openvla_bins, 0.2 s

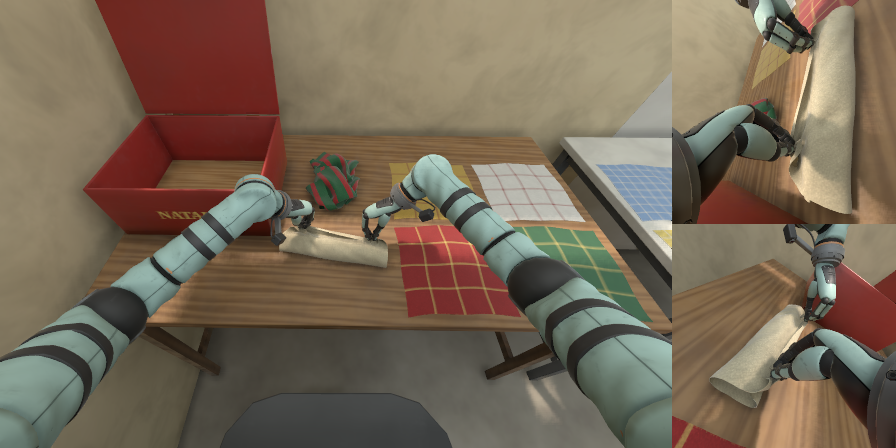R 94 31 684, -4 80 60, -98 -14 11, 0, tips 14 37 105, 17 47 105, 4 41 106. L -89 5 705, -10 53 84, -79 48 -39, 0, tips 12 -40 103, 17 -47 105, 4 -41 106. Base. Head 0 46. Camera 1397, 0 -63 -78

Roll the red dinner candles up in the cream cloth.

128 128 130 130 129 127 1 126 106 136 129 140 132 127 141 132 129 128 129 128 128 127 0 126 147 136 128 116 133 127 114 132 128 128 128 128 128
